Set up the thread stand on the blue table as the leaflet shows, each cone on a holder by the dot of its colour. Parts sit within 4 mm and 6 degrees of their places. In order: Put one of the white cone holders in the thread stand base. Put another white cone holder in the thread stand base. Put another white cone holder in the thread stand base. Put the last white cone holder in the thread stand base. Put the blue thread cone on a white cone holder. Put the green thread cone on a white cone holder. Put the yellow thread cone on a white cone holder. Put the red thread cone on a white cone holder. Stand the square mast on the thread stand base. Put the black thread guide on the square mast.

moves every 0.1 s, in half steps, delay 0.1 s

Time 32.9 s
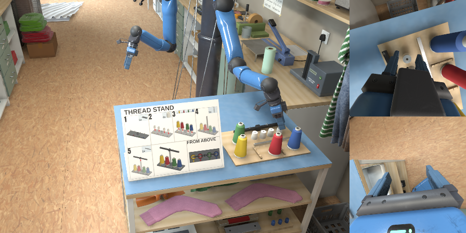C534 R424733735471591471482524595094e493719798 L635742584541591491478500403046e587697665

L500530500
L500516500
L500506500
hold
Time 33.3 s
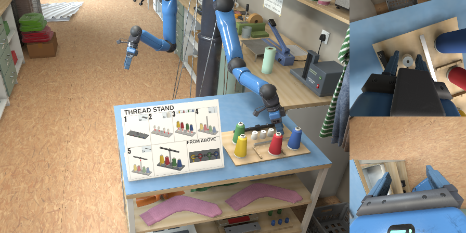C534 R424733735471591471482524595094e493719798 L635748584541591491478500403046e587697665

hold
L500498500500500500460
L500500500500500500460
L500500500500500500460
L500500500500500500463
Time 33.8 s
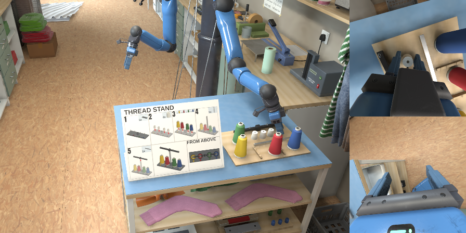C534 R424733735471591471482524595094e493719798 L635748584541591491478500403029e587697665

hold
hold
L499486501500502500500
L497462503500504500500
L484444512500508500500
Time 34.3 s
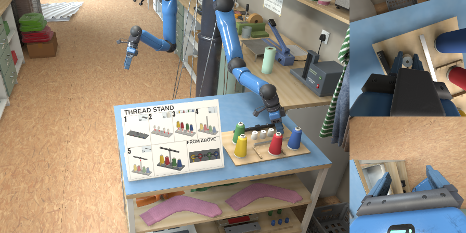C534 R424733735471591471482524595094e493719798 L635746584541591490476500403028e587697666

L461434526500514500500
L439438534500522500500
L420450538501528499500
L409462538501530499500
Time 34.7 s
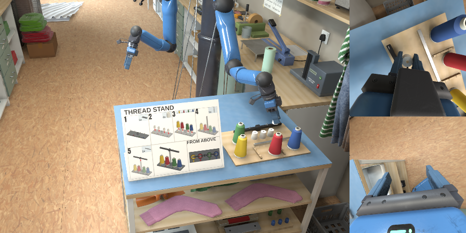C534 R424733735471591471482524595094e493719798 L625732590540590484464499407028e581704674

L403470535501534501500
L401478529501536501500
L399484525500536500500
L401486521500536500500
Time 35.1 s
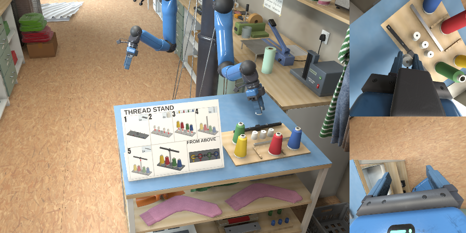C534 R423733735471591471482524595094e493719798 L604726597534590474441500420028e573710684

L401488518503538500500
L399490514503538500500
L399492511500538500500
L398494510500538500500
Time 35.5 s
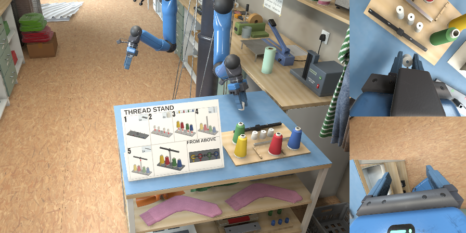C534 R423733735471591471482524595094e493719798 L582723601526590466420501440028e567713690

L398496507501538501500
L395498504501538501500
L392498501499536501500
L388500497499534501500
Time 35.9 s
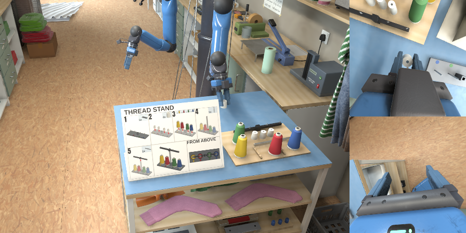C534 R424733735471591471482524595094e493719798 L559722603516590460406501465028e562713692

L390504493501532501500
L396508487501530501500
L400512483500526500500
L418518482499520501500
